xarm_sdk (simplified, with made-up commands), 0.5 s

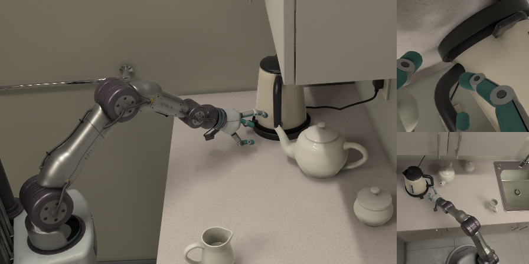R 650 182 72, 81 25 -53, 31 58 75, 56, tips 0 -48 123, 3 2 123, -46 26 123. Camera 206 -1058 913, 19 82 -54, 96 -28 -9
arm.set_servo_cartesian([650.0, 181.6, 72.1, 125.0, 23.0, 122.3])
arm.set_gripper_position(397)
arm.move_thumb(0.0, -47.6, 123.3)
arm.move_index(2.8, 1.6, 123.0)
arm.move_middle(-45.8, 26.4, 123.0)

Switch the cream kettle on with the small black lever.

arm.set_servo_cartesian([644.7, 190.3, 62.6, 124.4, 5.4, 111.3])
arm.set_gripper_position(349)
arm.move_index(2.8, 1.5, 123.0)
arm.move_middle(-36.3, 20.9, 123.0)
